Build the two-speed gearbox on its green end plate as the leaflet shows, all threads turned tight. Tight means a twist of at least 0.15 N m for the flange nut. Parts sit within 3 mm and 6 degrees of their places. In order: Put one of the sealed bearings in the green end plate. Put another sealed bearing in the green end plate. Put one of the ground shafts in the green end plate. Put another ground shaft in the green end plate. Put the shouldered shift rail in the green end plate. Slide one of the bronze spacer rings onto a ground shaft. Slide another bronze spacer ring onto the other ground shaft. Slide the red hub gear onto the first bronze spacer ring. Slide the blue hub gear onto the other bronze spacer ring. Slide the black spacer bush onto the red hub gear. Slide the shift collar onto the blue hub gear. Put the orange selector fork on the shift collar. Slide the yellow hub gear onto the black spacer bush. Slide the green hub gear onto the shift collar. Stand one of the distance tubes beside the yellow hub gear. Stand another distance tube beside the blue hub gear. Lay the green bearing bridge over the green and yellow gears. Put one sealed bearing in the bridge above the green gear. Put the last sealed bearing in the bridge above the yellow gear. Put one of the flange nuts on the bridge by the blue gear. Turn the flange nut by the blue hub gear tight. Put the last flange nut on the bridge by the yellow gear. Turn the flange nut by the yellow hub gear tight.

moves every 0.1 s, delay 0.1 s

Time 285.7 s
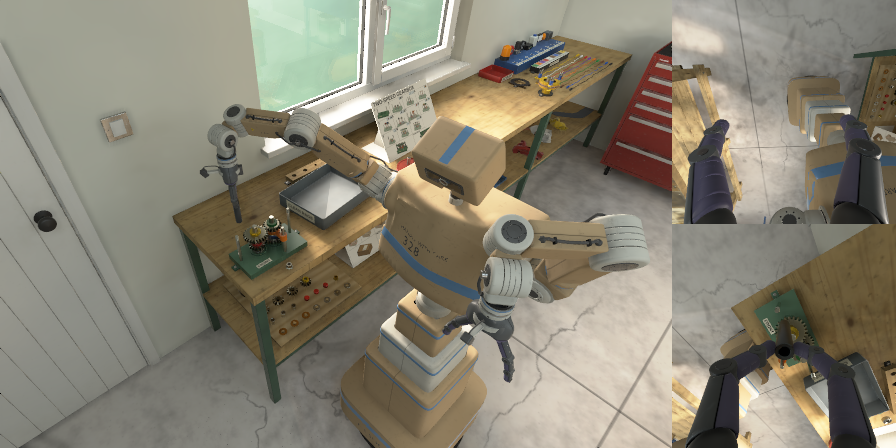C542 R415719520500600500478500597017t500484646i500517646e475652520 L571699368500600500432500573126t500575646i500426647e625635385

hold
hold
hold
hold
hold
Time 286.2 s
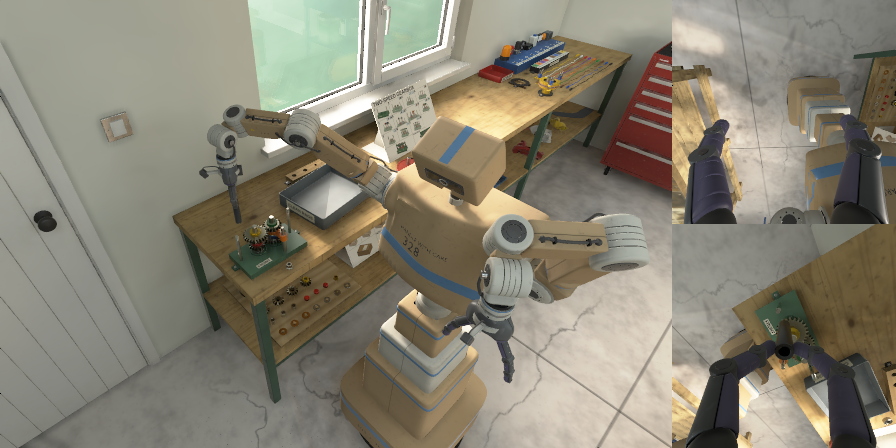C542 R415719520500600500478500597017t500484646i500517646e475652519 L571699369500600500432500573126t500575646i500426647e624635385

hold
hold
hold
hold
R503505501
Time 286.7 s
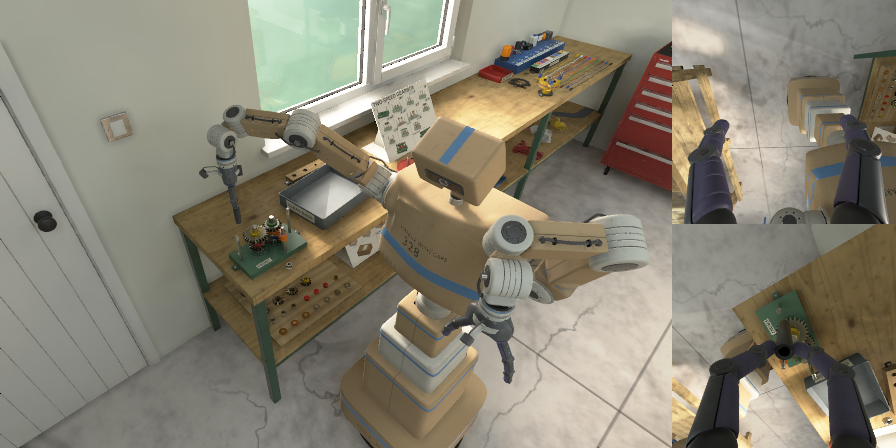C542 R415719520500600500478500597017t500484646i500517646e475652519 L571699368500600500432500573126t500575646i500426647e624635385

R503511502
R503511502
R503509502
R503505501
R502502501
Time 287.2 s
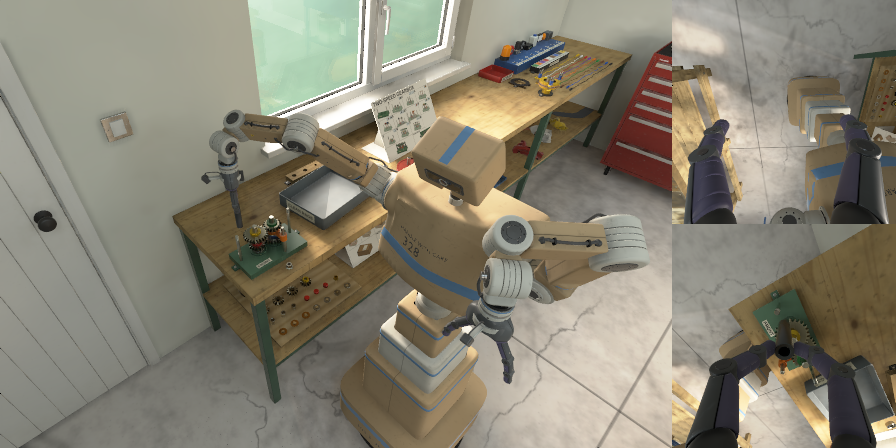C542 R416725521500600500478500598017t500484646i500517646e474653516 L571699368500600500432500573126t500575646i500426647e624635385

hold
hold
hold
hold
hold
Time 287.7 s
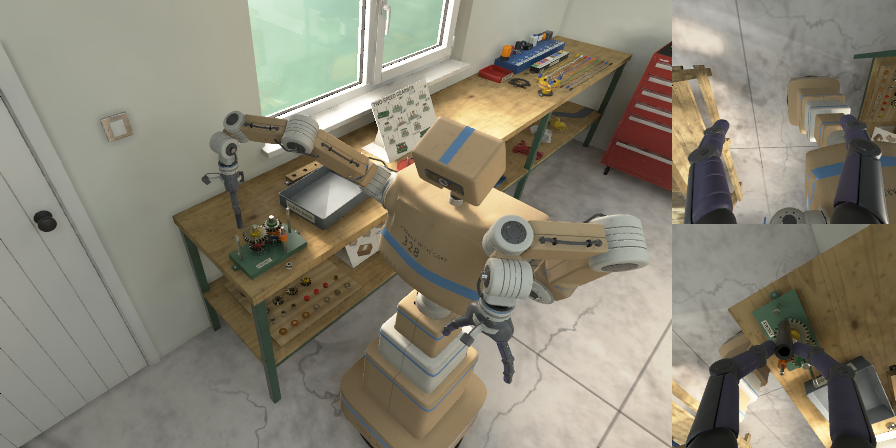C542 R416726521500600500478500597017t500484646i500517646e474654515 L571699368500600500432500573126t500575646i500426647e624635385

R499501495
R496504491500500499500
R494507489
R494508489
R497508493500500500500
